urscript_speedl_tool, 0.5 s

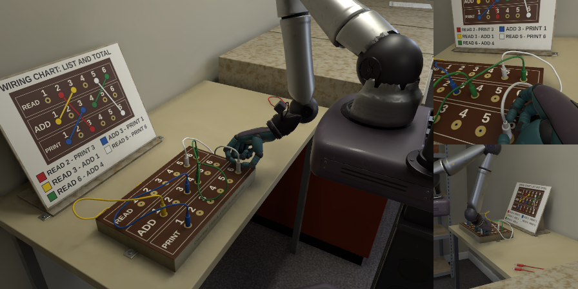R 57 552 782, -36 74 -57, -85 0 53, 7, tips 18 31 106, 18 64 107, 6 43 71, -10 41 62, -22 39 56. Base. Camera 612, 0 52 85, 100 0 0

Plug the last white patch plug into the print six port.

speedl(in_tool([-0.001, 0.003, 0.003, 0.00, 0.00, 0.00]), a=5)
rq_move(254)
set_thumb([0.000, 0.011, 0.000])
set_index([0.002, -0.015, 0.000])
set_middle([0.001, 0.000, 0.002])
set_ring([0.000, -0.003, 0.007])
set_little([0.002, 0.000, 0.007])
set_base([0.000, 0.000, 0.000])
